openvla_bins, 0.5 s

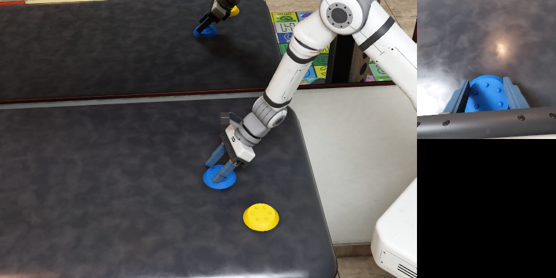R 15 84 1586, -62 69 36, -26 -62 74, 54. Camera 1994, -2 -76 -65

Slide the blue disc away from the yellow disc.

167 125 131 129 130 127 126
